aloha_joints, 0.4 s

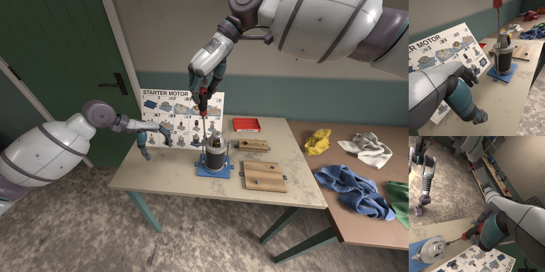R joints 123 31 -85 94 131 -76 -74, 641 53 374, 13 15 -98, -68 73 2, 11, tips 23 37 152, 25 82 155, 9 55 79. L joints 49 56 -22 115 80 -70 5, 618 244 126, -18 -25 -95, -81 58 0, 84, tips 22 -6 153, 34 -110 155, 9 -110 154. Torso joints 467. Base. Camera 205 8 611, 73 7 -69, 9 -100 0
[0.855, 0.983, -0.392, 2.015, 1.392, -1.223, 0.092, 0.71, 0.022, -0.006, 0.153, 0.034, -0.110, 0.155, 0.009, -0.110, 0.154, 2.148, 0.543, -1.477, 1.649, 2.281, -1.322, -1.285, 0.09, 0.023, 0.037, 0.152, 0.025, 0.082, 0.155, 0.009, 0.055, 0.079, 0.467, 0.000, 0.000, 0.000]

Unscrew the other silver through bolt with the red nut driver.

[0.857, 0.984, -0.391, 2.018, 1.391, -1.224, 0.094, 0.71, 0.022, -0.005, 0.153, 0.034, -0.110, 0.155, 0.009, -0.111, 0.154, 2.175, 0.539, -1.479, 1.637, 2.304, -1.333, -1.282, 0.00, 0.028, 0.078, 0.135, 0.031, 0.040, 0.135, 0.009, 0.055, 0.079, 0.466, 0.000, 0.000, 0.000]
